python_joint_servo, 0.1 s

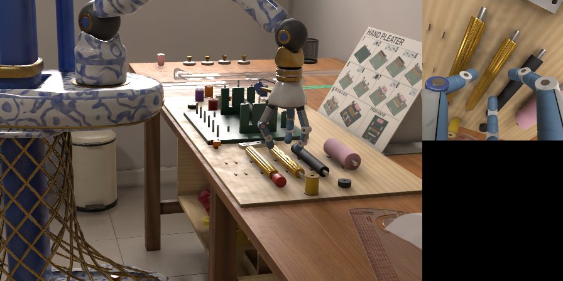R joints 36 53 2 71 -2 55 -47, 534 -332 861, 0 0 -100, 97 23 0, 56, tips 0 -35 147, 31 18 147, -31 18 147. Torso joints 535. Base. Camera 325 -1908 1338, 2 96 -29, 100 -2 2
arm.servo_j([0.631, 0.932, 0.034, 1.247, -0.036, 0.963, -0.819])
arm.gripper.move(0.056)
arm.move_thumb(0.000, -0.035, 0.147)
arm.move_index(0.031, 0.018, 0.147)
arm.move_middle(-0.031, 0.018, 0.147)
torso.move(0.535)
base.move(0.000, 0.000, 0.000)

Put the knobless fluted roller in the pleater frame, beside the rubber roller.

arm.servo_j([0.634, 0.952, 0.034, 1.222, -0.036, 0.968, -0.823])
